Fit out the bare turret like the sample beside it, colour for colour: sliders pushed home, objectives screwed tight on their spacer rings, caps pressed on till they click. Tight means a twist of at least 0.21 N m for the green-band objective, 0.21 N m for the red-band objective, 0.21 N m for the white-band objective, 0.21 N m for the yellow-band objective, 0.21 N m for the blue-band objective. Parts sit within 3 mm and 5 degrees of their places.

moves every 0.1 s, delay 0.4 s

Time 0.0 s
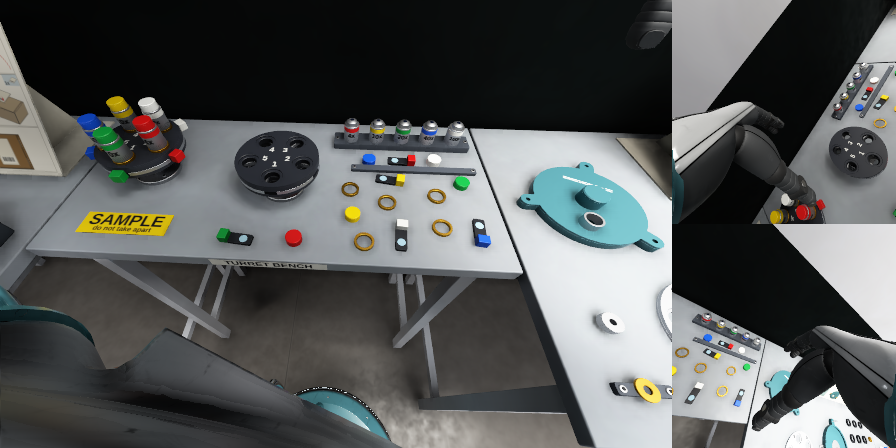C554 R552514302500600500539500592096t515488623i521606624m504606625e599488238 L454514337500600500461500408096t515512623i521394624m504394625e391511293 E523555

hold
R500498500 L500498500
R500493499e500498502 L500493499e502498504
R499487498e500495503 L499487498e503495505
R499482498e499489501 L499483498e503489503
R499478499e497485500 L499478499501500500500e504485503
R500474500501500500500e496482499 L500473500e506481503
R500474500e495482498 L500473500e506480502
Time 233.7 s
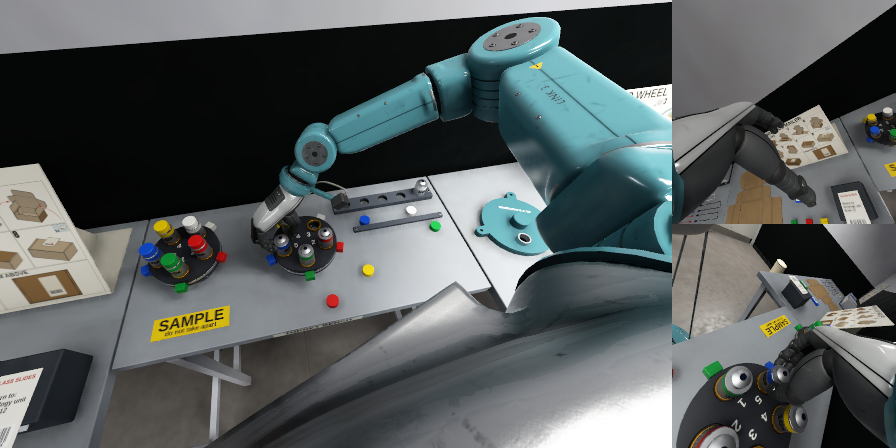C553 R473618320501600500410501456024t515526624i524565625m506565625e558540334 L375516267500600500552500414096t515512623i521394624m504394625e377522201 E469554

R501500499501536500500e514545494
R501500500501549500500
R501500501500557501500
R500500501500559500500t502517495i499492497m499491497
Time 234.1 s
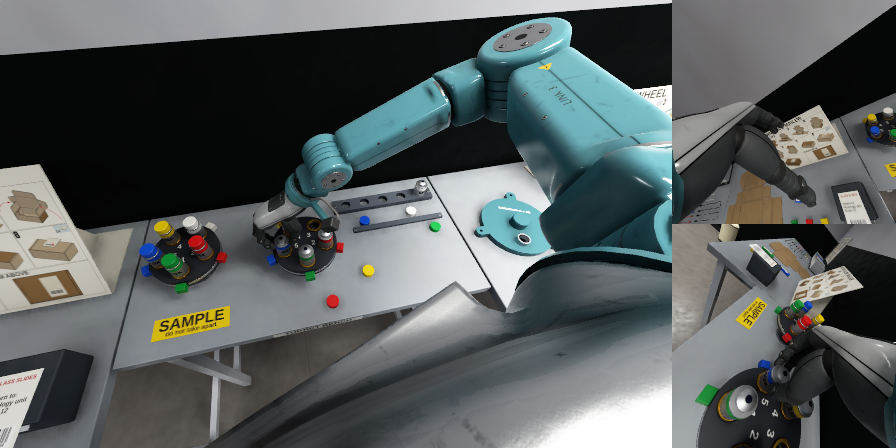C553 R473619320501600500400501499024t514526624i524565625m506566625e561540334 L375516267500600500552500414096t515512623i521394624m504394625e377522200 E469554

R500500501501553500500t501508498i500496499m500496499
R501500500501543500500t499500500i500501500m500501500
R501498500501517499500t500499500
R501497500501486499500t500499500i499502500m500502500
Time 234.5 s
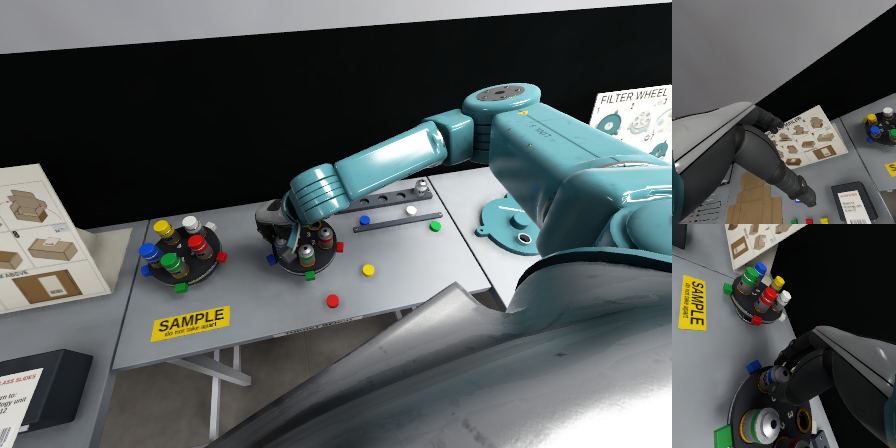C553 R473618320500600500418500557024t514527624i524565625m506566625e561557331 L375516267500600500552500414096t515512623i521394624m504394625e377522201 E469554

R501497500500462499500t500498500i500502500m500502500e531480507
R501499499499448499500t500497500i500504500m500504500
R500500499499445500500t500495500i500507500m500505500e535474504
R500501499499447500500t501497500i500505500e523469505
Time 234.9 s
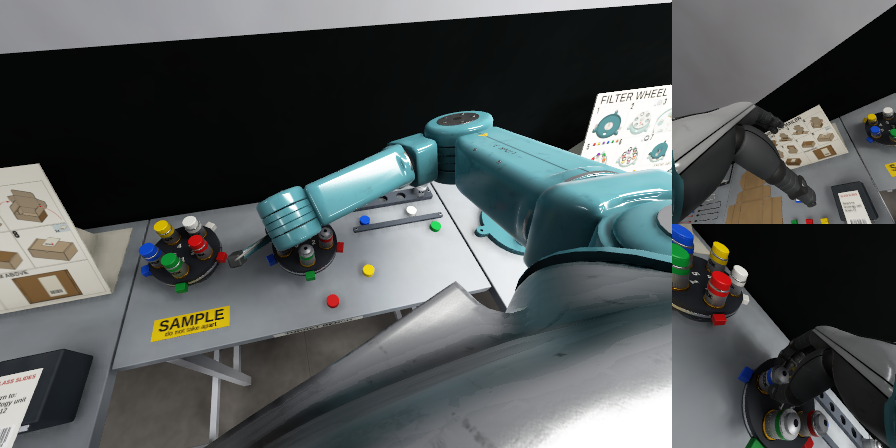C553 R473618320500600500458500591028t514524624i524567625m506568625e549565329 L375516267500600500552500415096t515512623i521394624m504394625e377522201 E469554

R500500500499452500500
R500499501499459501500e500472504
R500499501499465501500
R499499501500468501500
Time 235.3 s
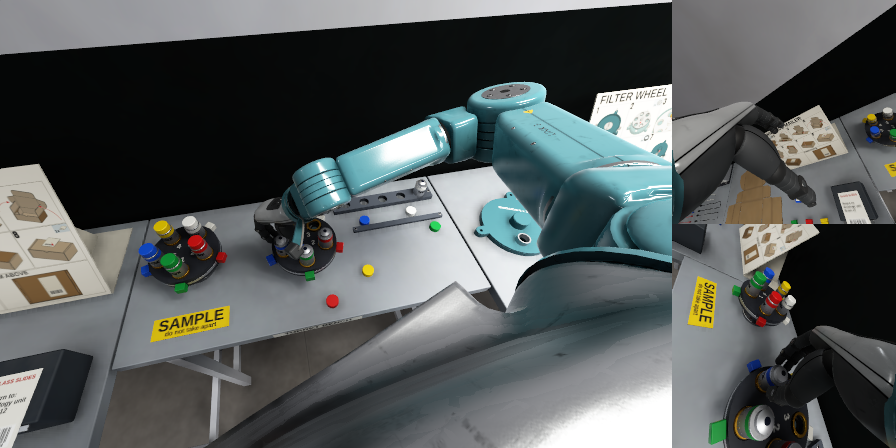C553 R473618320501600500413501549034t514522624i524571625m506571625e563556331 L375516267500600500552500414096t515512623i521394624m504394625e376522200 E469554

R499500501500467500500
R499500500500465500500e486506501
R499499499499463500500
R500499499499459500500
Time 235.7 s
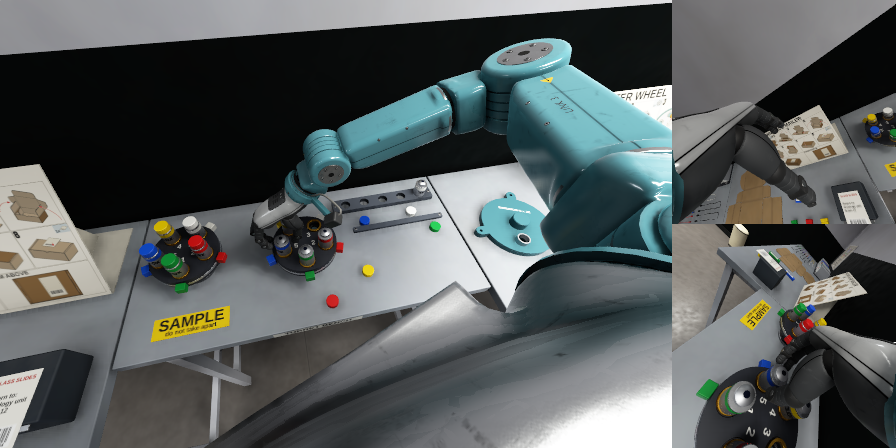C553 R474618320501600500402501482038t515520624i524574625m506573625e564545333 L375516267500600500552500414096t515512623i521394624m504394625e376522201 E469554

R500500499500450500500e464514498
R499500500500443500500
R499500500500441500500e443503493
R500500500500440500500
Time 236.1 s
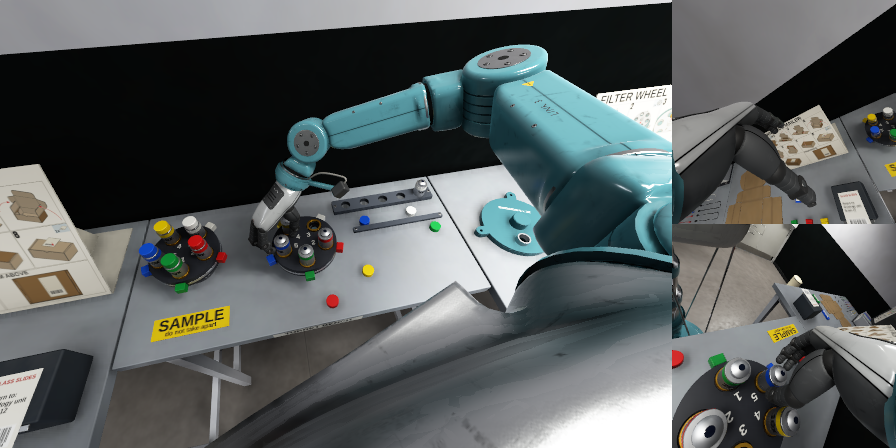C553 R473618320501600500424501435038t515520624i524574625m506573625e558546334 L375516267500600500552500415096t515512623i521394624m504394625e377522200 E469554

R500500500501440499500
R500501500501440499500e451495482
R500501500502440499500
R500500501502444499500t501505500i500495500m500495500
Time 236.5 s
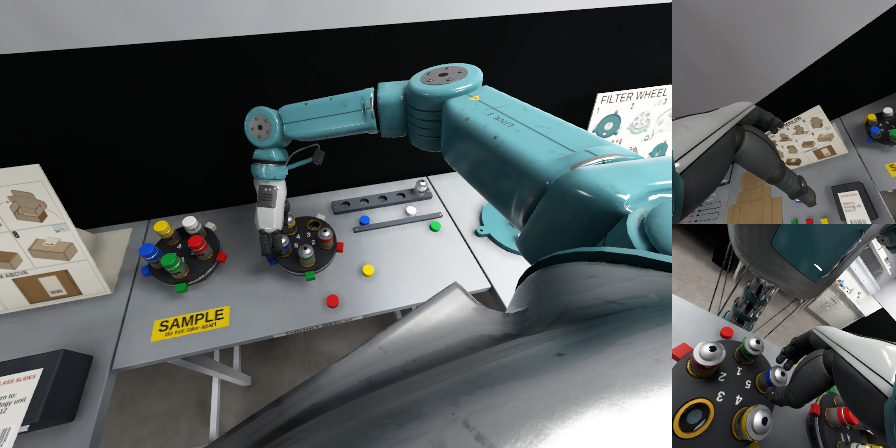C553 R473618320500600500486500401038t515520624i524574625m506573625e539551332 L375516267500600500552500415096t515512623i521394624m504394625e377522200 E469554

R500502501501453499500t501506500e479493489
R500504501501472500500i500494500m500495500
R500503501501502500500t500501500i500494500m500495500
R501501501501529500500t500499500i500494500m500495500
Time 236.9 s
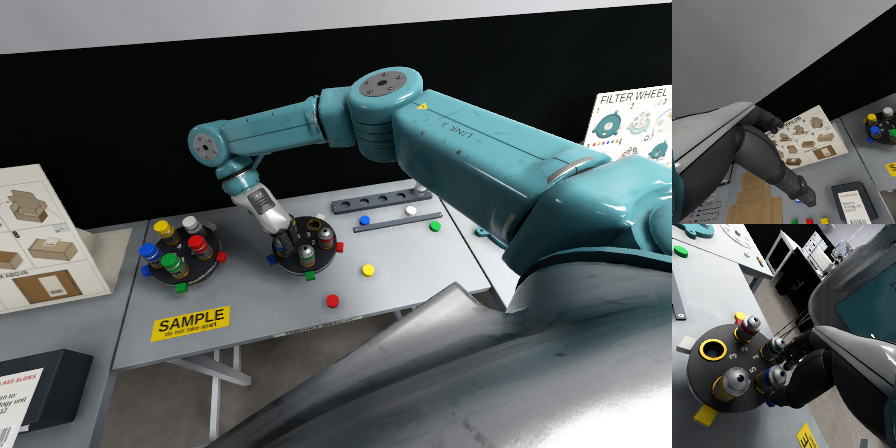C553 R473618320500600499575500434038t515520624i524574625m506573625e519549325 L375516267500600500552500415096t515512623i521394624m504394625e377522201 E469554

R501500501501547500500i499500500m500495500
R500500501501556500500t501507499i499497499m500498499e530505514
R499500501500559500500t501515496i499494498m500495497
R499500501500560501500t502522494i499490497m500491496e548502517
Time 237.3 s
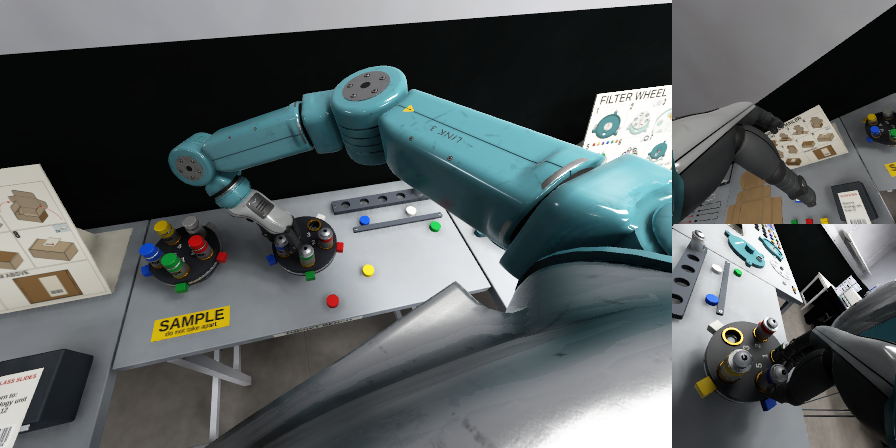C553 R473619320500600500588500452028t515524624i524567626m506567626e514548322 L375516267500600500552500415096t515512623i521394624m504394625e377522201 E469554

R500500500500560501500i498489497m500490496
R500500500500560501500t502520494m499489496e557497512
R500500500500560501500
R500499501500556501500e549489505
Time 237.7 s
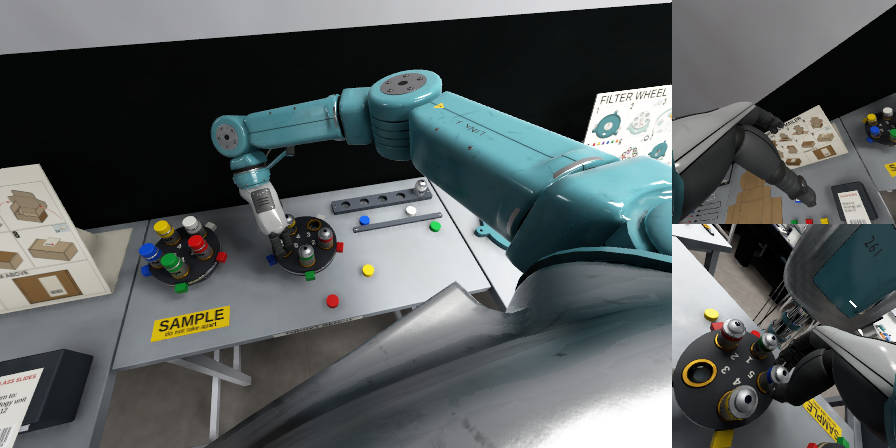C553 R473619320501600501524501403025t515526624i524566625m506566625e526551328 L375516267500600500552500414096t515512623i521394624m504394625e377522201 E469554

R500499501500547501500m500490496e534482503
R500500501500539501500
R500500501500535501500e514477501
R501500500500533501500e509482500
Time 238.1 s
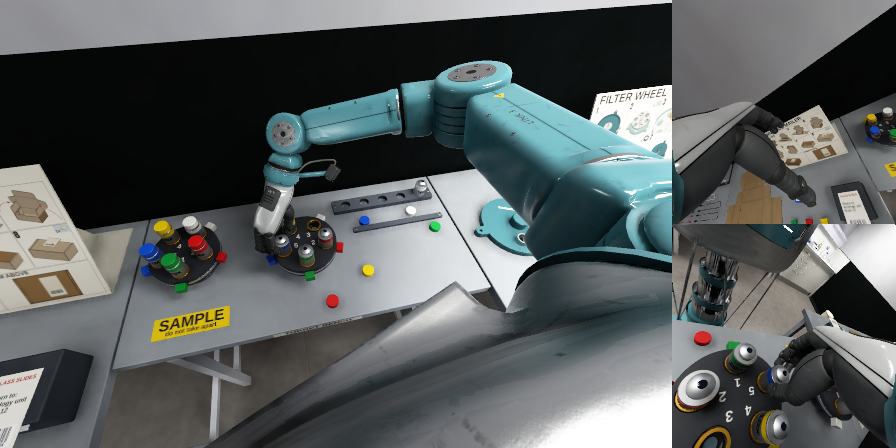C553 R473619320501600501440502420024t514527624i524565625m506565625e549550333 L375516267500600500552500414096t515512623i521394624m504394625e376522200 E469554

R501500500500530501500e511498499
R500500499500528500500e514516498
R500500499500530500500e515532495
R500500499500538500500e512546491
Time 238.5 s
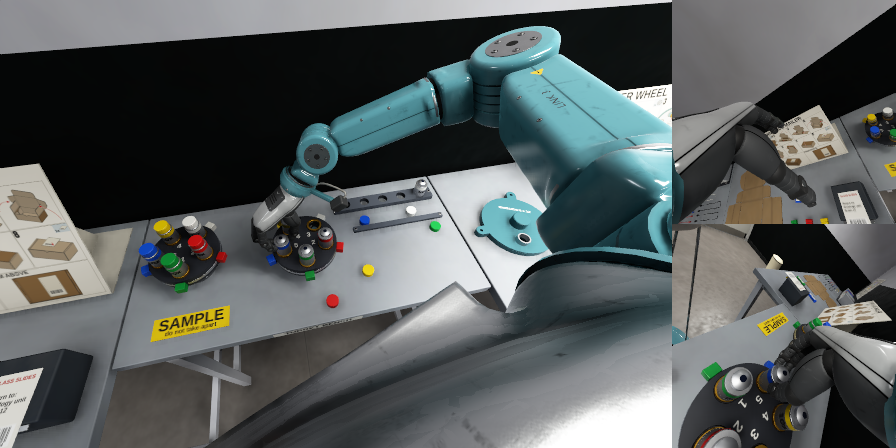C553 R473619320501600500406501466024t515527624i524566625m506566625e559542334 L375516267500600500552500414096t515512623i521394624m504394625e377522201 E469554

R500500500501550500500
R500500500501557500500
R500500500501559501500t503518495i499490497m500490496
R500499500501553501500t501508498i500496499m500496498
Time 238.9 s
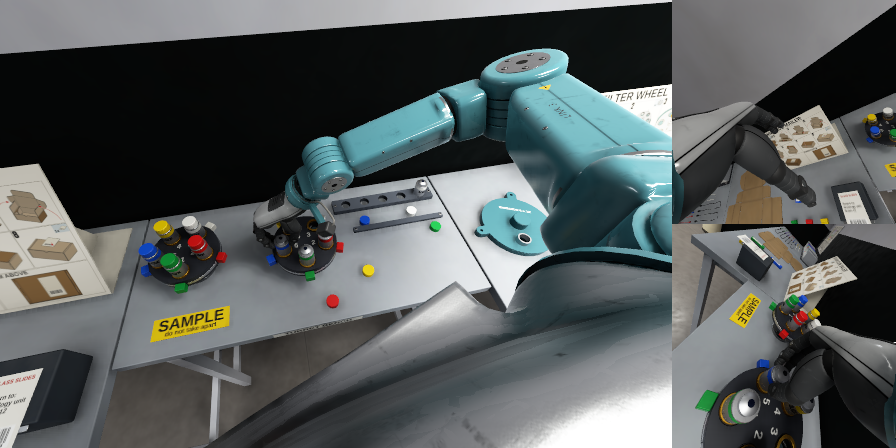C553 R473619320501600500401501510024t514527624i524565625m506566625e564547333 L375516267500600500552500414096t515512623i521394624m504394625e377522200 E469554

R500499500501543500500t499500500i500501500m500501500
R500498500501517499500t500499500
R500496500500486499500t500499500i499502500m500502500
R501497500500462499500t501499500i499502500m500502500e531479508
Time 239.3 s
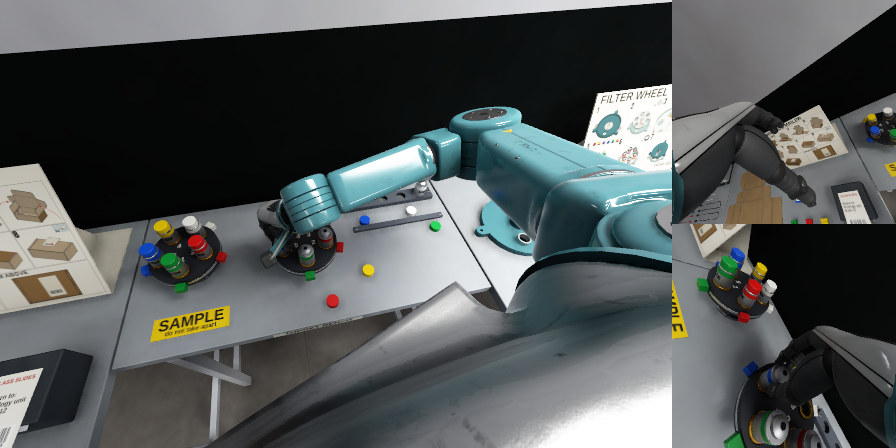C553 R473618320500600500439500580024t514527624i524565625m506566625e558564329 L375516267500600500552500415096t515512623i521394624m504394625e377522201 E469554

R501499499500448499500t500497500i500504500m500504500
R501500499500445500500t501495500i500506500m500505500
R501500499499448500500t501497500e524471505
R500500500499452500500
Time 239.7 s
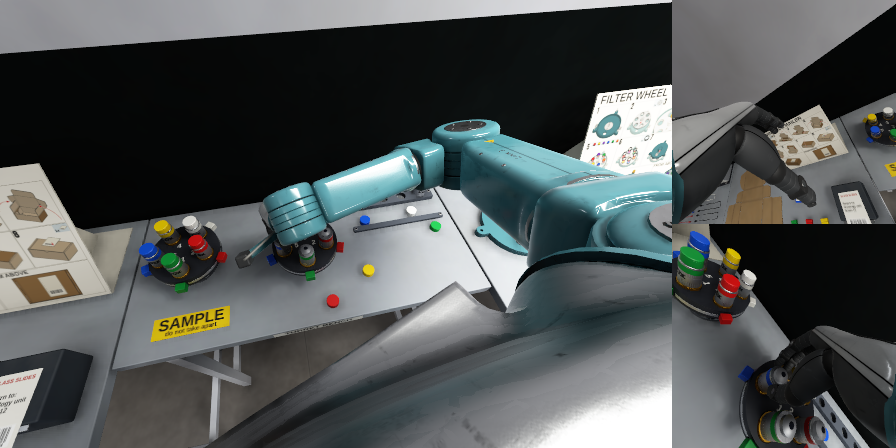C553 R473618320500600500446500584029t514524624i524567626m506568625e552568328 L375516267500600500552500414096t515512623i521394624m504394625e377522201 E469554

R499499501499459501500e499468507
R500499500499464501500e490467507
R500499501500467500500
R499500502500466500500
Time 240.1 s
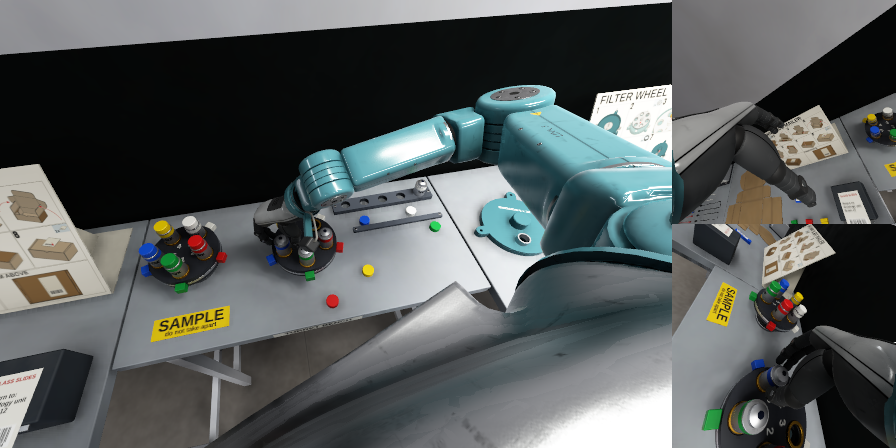C553 R473618320501600501405501531037t515520624i524573626m506573625e566557331 L375516267500600500552500414096t515512623i521394624m504394625e376522201 E469554

R499500501499464500500
R499499499499463500500
R500500499500458500500e473510500
R500500500500450500500
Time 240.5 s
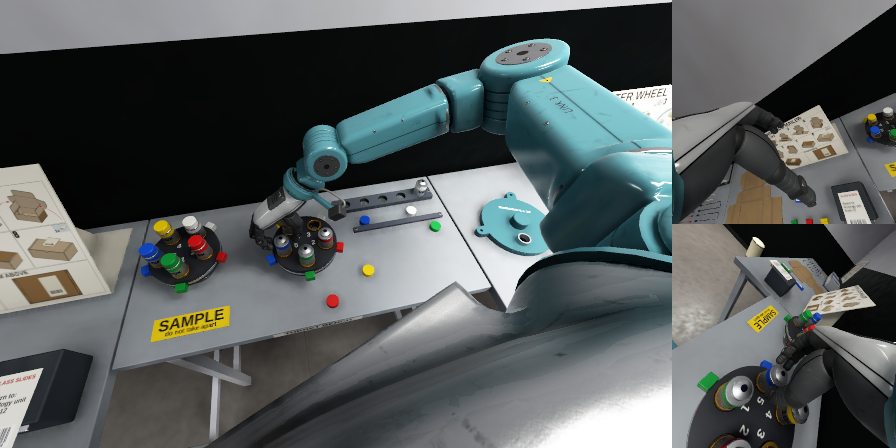C553 R473618320501600501405501470038t515520624i524574626m506573625e563545333 L375516267500600500552500415096t515512623i521394624m504394625e377522201 E469554

R499500500500443500500
R499500499500440499500e444503491
R500500499500440499500
R500500500501440499500e446496484
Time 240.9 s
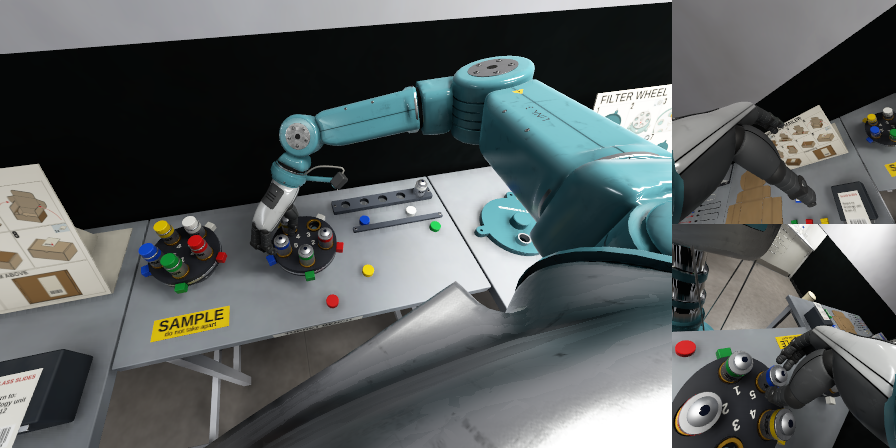C553 R473617320500600501438501421038t515520624i524574626m506573625e555549333 L375516267500600500552500415096t515512623i521394624m504394625e376522201 E469554

R500501500501440499500
R500500501502440500500
R500501501502445499500t500506500i500494500m500495500e471492487
R500503501502454499500
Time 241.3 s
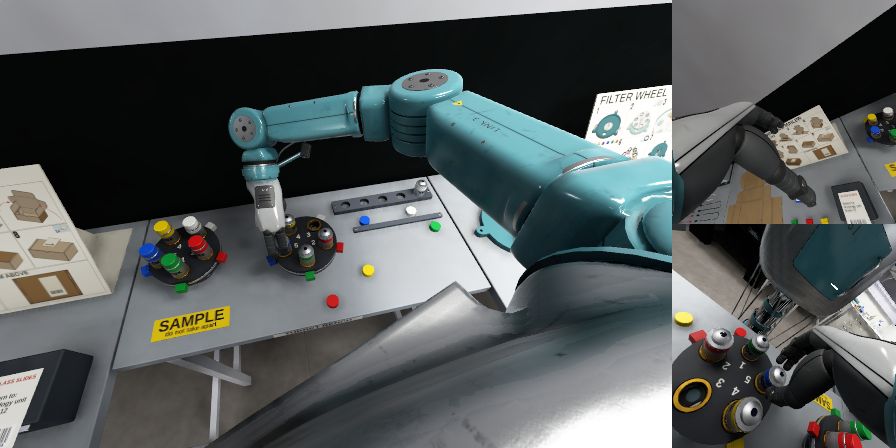C553 R473617320500600499510499401038t515520624i524574626m506573625e533552330 L375516267500600500552500415096t515512623i521394624m504394625e377522200 E469554

R500503501501468499500i500494500m500495500
R501502501501484500500t500504500i500494500m500495500
Rt500499500i500494500m500495500
R500500500500500500500i500499500m500495500
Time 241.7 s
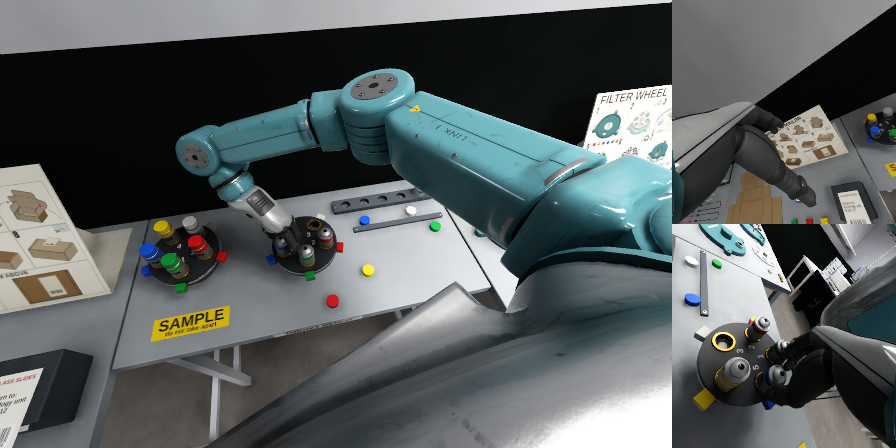C553 R473617320500600500587500450033t515523624i524571626m506571625e516549323 L375516267500600500552500415096t515512623i521394624m504394625e377522201 E469554

Rt501507499i500496499m500498499
Rt502517496i499493497m500495497
R499501500500507500500t502523494i498489497m500492496
R500501500500521500500i498489497m500491496
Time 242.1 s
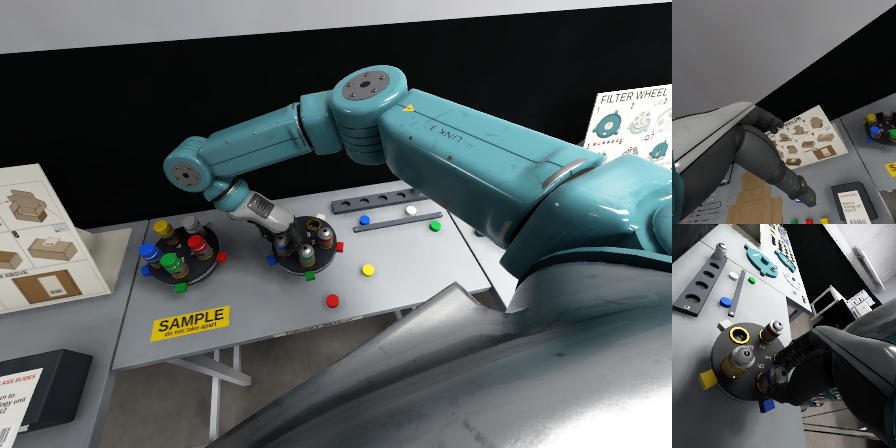C553 R473618320500600500595500470027t515524625i524566626m506566626e514548322 L375516267500600500552500414096t515512623i521394624m504394625e377522201 E469554

R500500500500536500500i498488497m499490496e511503505
R500500500500549500500
R500500500500556500500
R500500500500559501500e540504518
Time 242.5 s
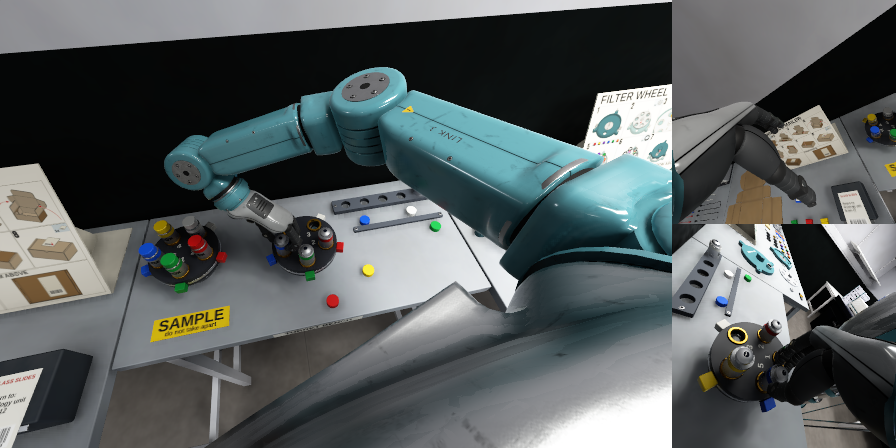C553 R473618320500600500592500462024t515527624i524566626m507566625e514549322 L375516267500600500552500414096t515512623i521394624m504394625e377522201 E469554

R500500500500559501500
R500500500500559500500
R500500500500560500500e555498511
R500500500500560500500
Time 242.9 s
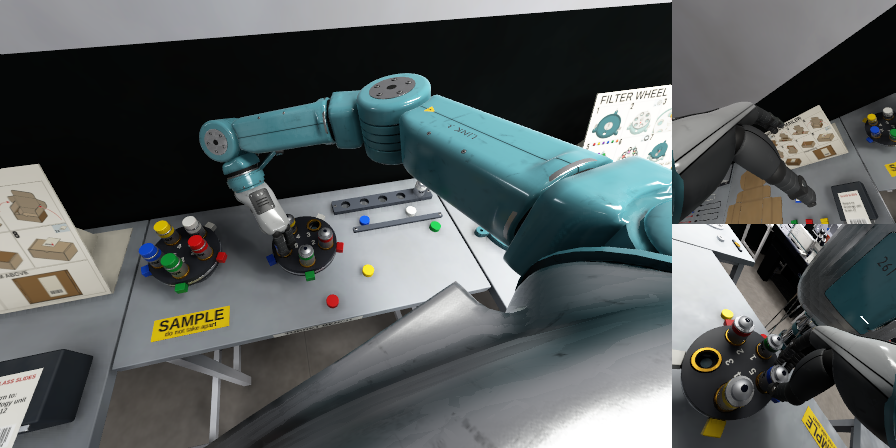C553 R473618320500600500543500410024t515526624i524565626m506565625e522552326 L375516267500600500552500415096t515512623i521394624m504394625e377522200 E469554

R501500500500555501500
R501500500500545501500e534484502
R500500501500539501500
R500501501500536500500
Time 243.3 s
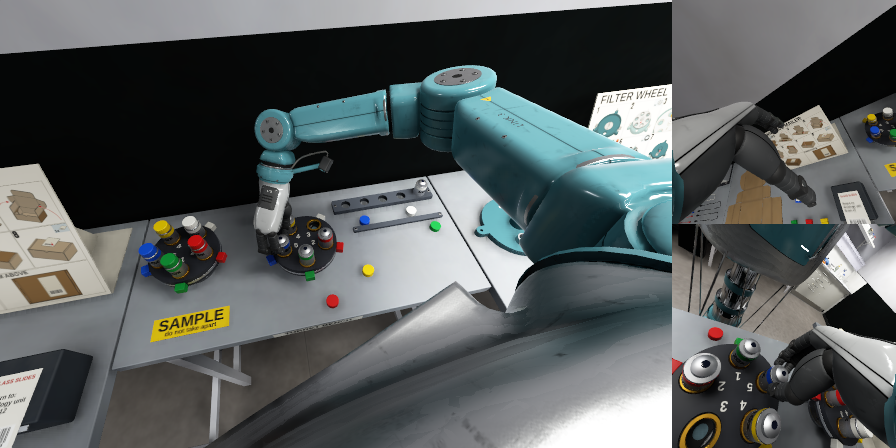C553 R473618320501600501456501410024t515526624i524565626m506565625e544551332 L375516267500600500552500414096t515512623i521394624m504394625e377522201 E469554

R501500500500533500500
R501500499500531500500e512504498
R501501499500531500500e516526495
R500501499500535500500e514541492
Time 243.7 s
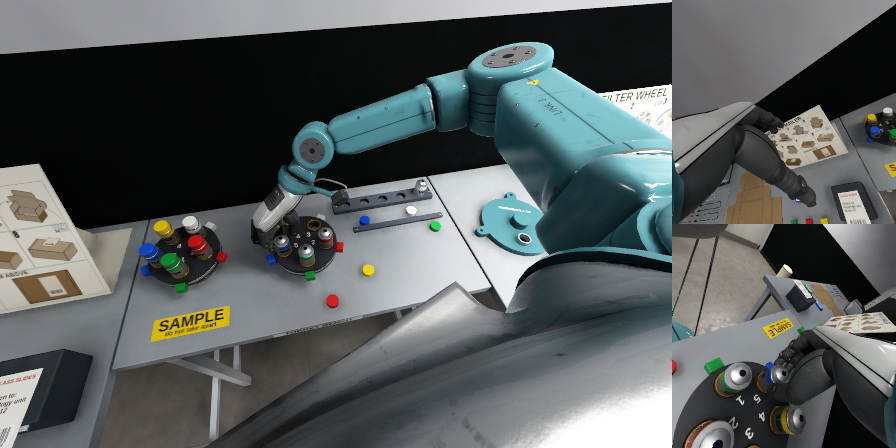C553 R473618320501600500413501451024t514526624i524565626m506565625e559546334 L375516267500600500552500414096t515512623i521394624m504394625e377522201 E469554

R500501499500545500500t505521494e505547489
R501500500501555500500
R500500500501559500500
R500500500501557500500t503514497i499492498m500494498
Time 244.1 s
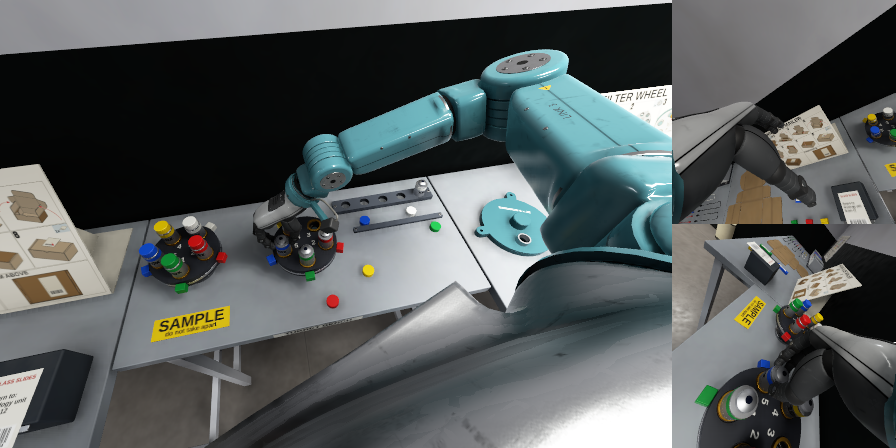C553 R473619320501600500400501502024t513527624i524565626m506566625e565547333 L375516267500600500552500414096t515512623i521394624m504394625e377522200 E469554

R500500500501549500500t500503499i500498499m500499499
R500499500501532500500t499499500i500501500m500501500e471514494
R500498499500502499500t499499500i500502500m500502500
R501497500500474499500t500499500i500502500m500502500
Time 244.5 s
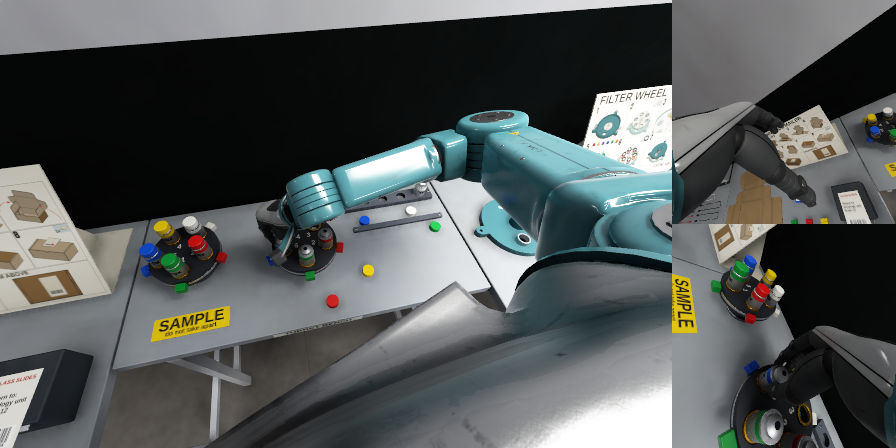C553 R473619320500600500431500573024t514527624i524565626m506565625e561564329 L375516267500600500552500415096t515512623i521394624m504394625e376522200 E469554

R501498500500454499500t500498500i500503500m500502500e537477508
R501500500500445499500t501495500i500507500m500505500
R501500500500446500500
R501500500499450500500t502498500i500504500e517469507
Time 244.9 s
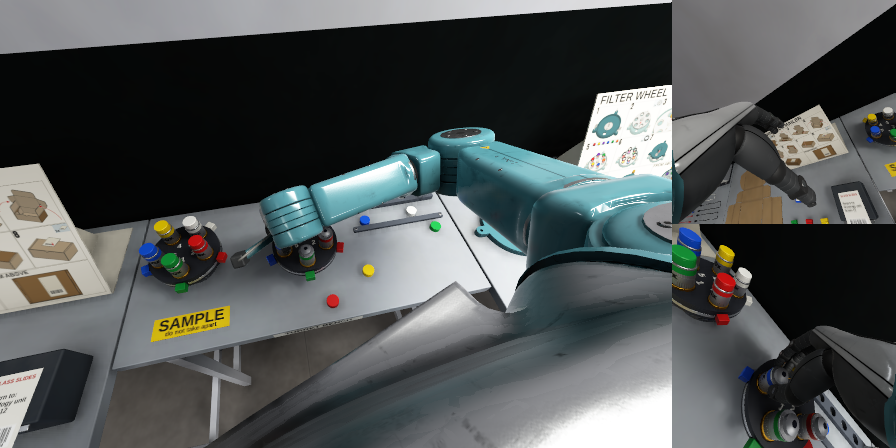C553 R473618320500600500458500591028t513524624i524567626m506567625e551570327 L375516267500600500552500415096t515512623i521394624m504394625e377522201 E469554

R500500500499456500500m501501500
R500500501499462500500e495471507
R500500501499465500500i500499500e488471507
R500499502500466500500
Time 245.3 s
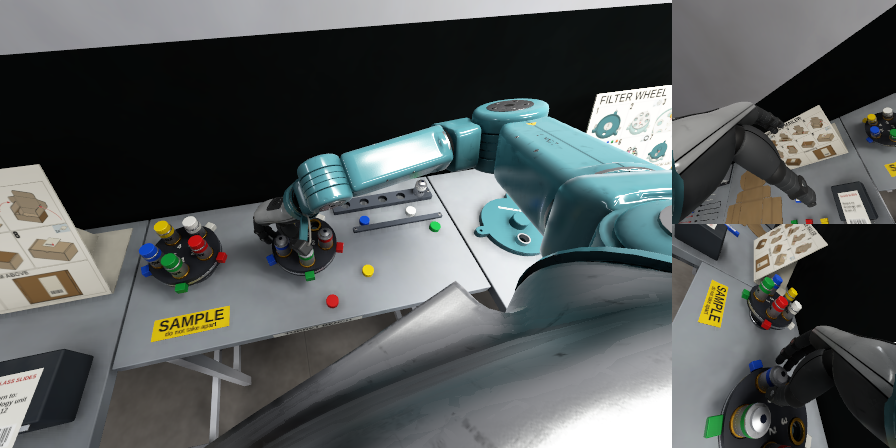C553 R473618320501600501405501531038t514520625i524573626m506572625e565560330 L375516267500600500552500415096t515512623i521394624m504394625e376522200 E469554

R500500501500465500500
R500500500500462500500
R499500499499459500500
R499500499499451500500e463510499
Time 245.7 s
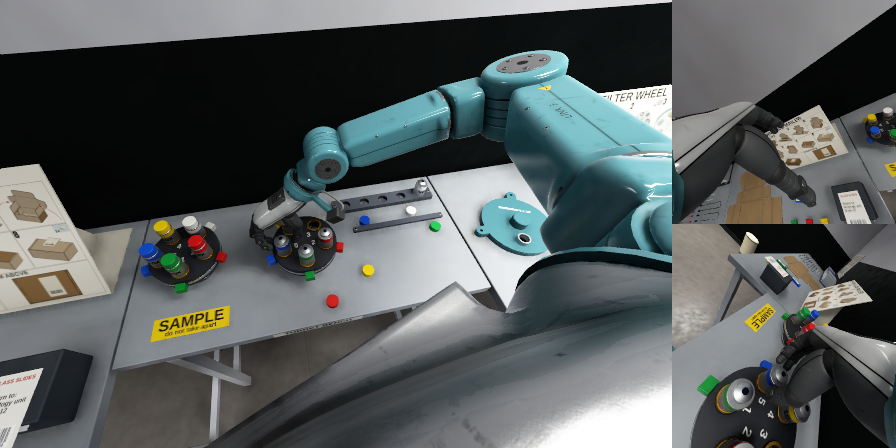C553 R473617320501600501403501475038t515520624i524573626m507573625e564547333 L375516267500600500552500415096t515512623i521394624m504394625e377522201 E469554

R499500500500444500500
R499500500500441500500
R500500499500440499500e443499489
R500500500501440499500
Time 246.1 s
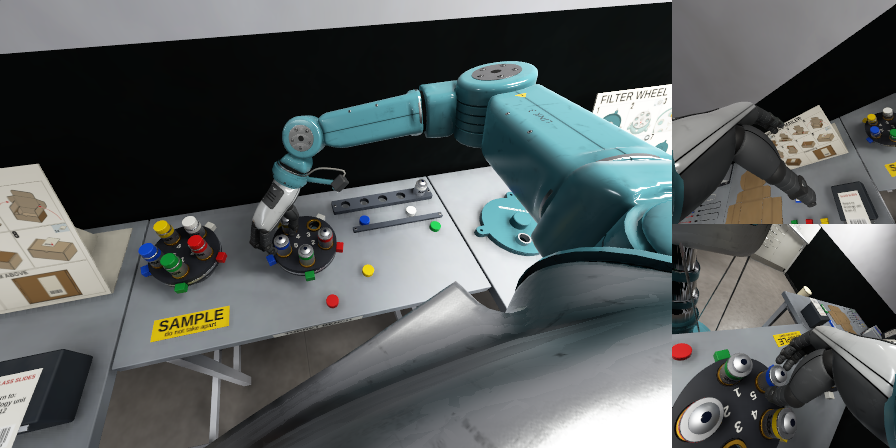C553 R473617320500600500433500425037t515520624i524573626m507573625e556550333 L375516267500600500552500415096t515512623i521394624m504394625e376522201 E469554

R500500501502440499500
R500500500501440499500e458493483
R500500500501442499500t500504500i500495500m500497500
R500502501502451500500t500505500i500493500m500495500
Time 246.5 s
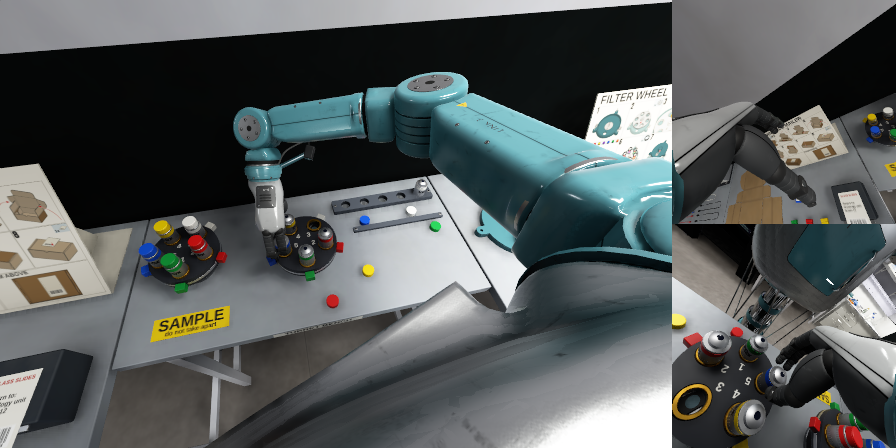C553 R473617320500600499503499400037t515520624i524573626m507573625e535553330 L375516267500600500552500415096t515512623i521394624m504394625e377522201 E469554

R501504501502466500500t500505500i500493500m500495500
R501503501501496499500t500505500i500493500m500495500e497498498
R500501501501525499500t500499500i500498499m500495500
R500501501501545500500m500495500
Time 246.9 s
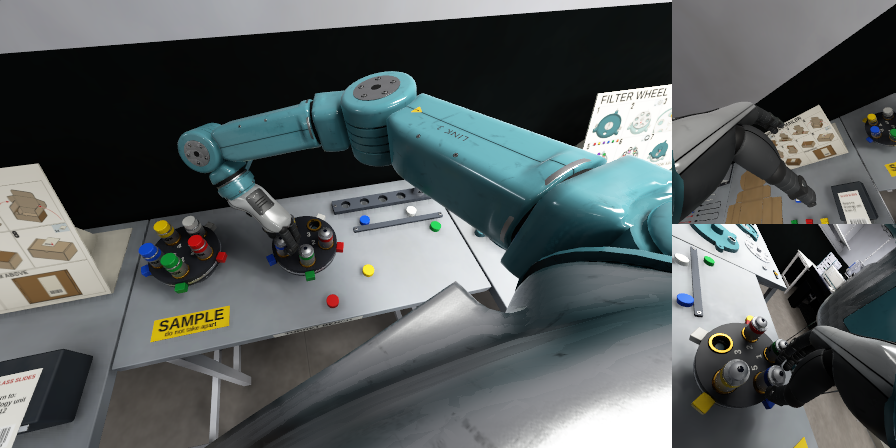C553 R473617320500600499579499439036t515521624i524572626m507572625e517550324 L375516267500600500552500415096t515512623i521394624m504394625e377522201 E469554

R500501501500555501500t501506499i499494499m500498499e529506513
R500500501500559501500t502515497i498490498m499495498
R499500501500560500500t502522494i498487497m499491496
R500500501500560500500t503522493i498487496m499489495e553502516
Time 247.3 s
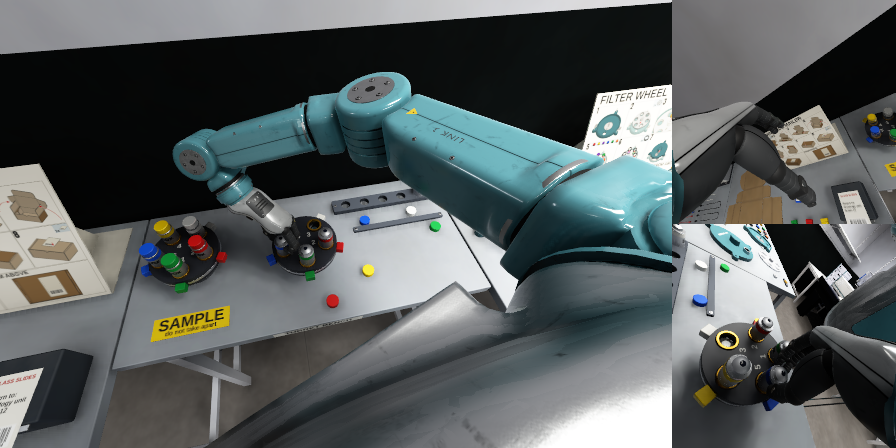C553 R473618320501600500580500441028t514524625i525566626m507566626e515550323 L375516267500600500552500415096t515512623i521394624m504394625e377522201 E469554

R500500501500560501500i498486496
R500499501500560501500t503521494
R500499501500558501500m500490496e552492504
R500499500500550501500e538483503
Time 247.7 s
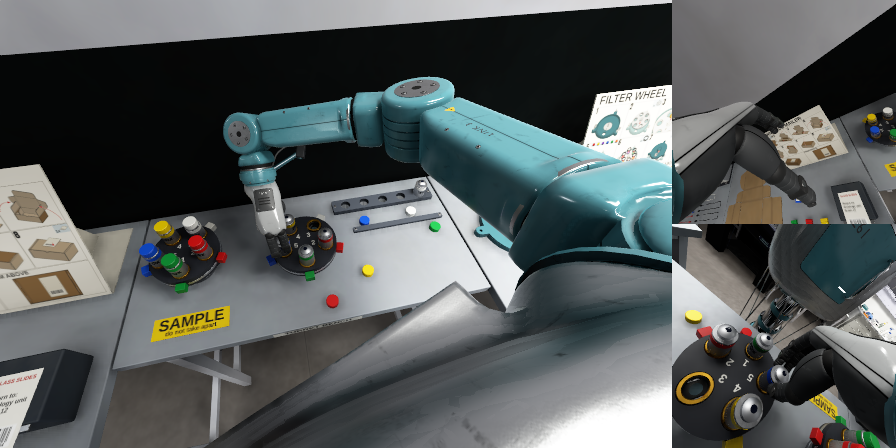C553 R473619320501600501518500402025t514526624i524565626m506566625e530554329 L375516267500600500552500415096t515512623i521394624m504394625e376522200 E469554

R501499501500542501500
R501500501500538501500
R501500500501536501500
R501499499500533501500e514502498
